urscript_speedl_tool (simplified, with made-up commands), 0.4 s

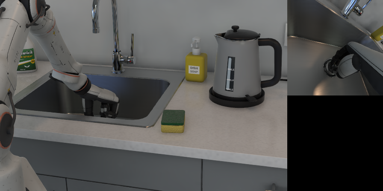R -181 745 1577, 0 100 1, 72 -1 69, 8, tips 21 50 176, 33 77 177, 8 82 177, -14 61 79, -31 60 72. Camera 1514, -1 37 93, 100 3 0

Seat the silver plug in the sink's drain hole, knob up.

speedl(in_tool([-0.001, -0.002, 0.049, -0.01, 0.00, 0.00]), a=5)
rq_move(255)
set_thumb([0.006, -0.001, -0.002])
set_index([0.001, -0.003, -0.002])
set_middle([0.000, 0.003, 0.001])
set_ring([0.000, 0.000, 0.000])
set_little([0.000, 0.000, 0.000])
